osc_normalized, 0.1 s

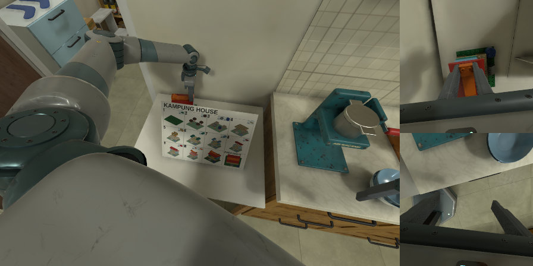R 443 -360 311, 0 0 -100, 0 -100 0, 128. L 643 457 108, 0 1 -100, -87 -50 0, 31. Base. Head 34 58. Camera 112 38 800, 43 30 -85, 56 -83 0

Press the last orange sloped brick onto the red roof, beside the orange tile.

[0.000, 0.000, 0.000, 0.000, 0.000, 0.000, -1.00, 0.006, -0.001, 0.000, 0.000, 0.000, 0.000, 0.67, 0.000, 0.000, 0.000, 0.000, 0.000]
